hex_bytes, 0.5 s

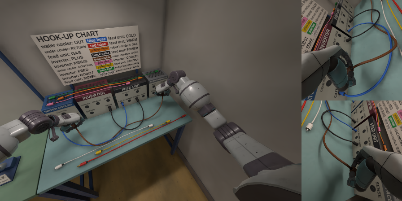R 101 617 703, 17 92 34, -98 14 12, 6, tips 25 39 132, 27 75 135, 9 56 79. L -501 625 395, -32 94 12, -51 -7 -86, 6, tips 23 -39 132, 30 -75 136, 9 -56 79. Base. Camera 736, 0 69 72, 100 0 0

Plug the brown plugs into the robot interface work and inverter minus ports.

75992889A7347BB381FFF8008008008008008008008008008814DB82C91D7EDC68FFF8118007F68028037EC800800800800800800
